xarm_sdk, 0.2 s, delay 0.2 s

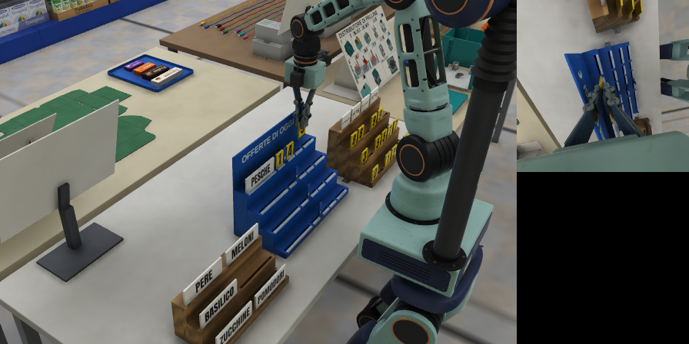R 436 -151 253, 0 -1 -100, -100 1 0, 4. Base. Camera -241 1077 1049, 46 -68 -57, -83 -56 1
arm.set_servo_cartesian([435.6, -150.8, 252.9, -179.9, -0.5, -90.3])
arm.set_gripper_position(22)
base.move(0.0, 0.0, 0.0)

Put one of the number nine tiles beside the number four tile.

arm.set_servo_cartesian([440.6, -136.3, 221.3, -179.8, -0.2, -90.4])
arm.set_gripper_position(0)
base.move(-0.1, 0.0, 0.0)
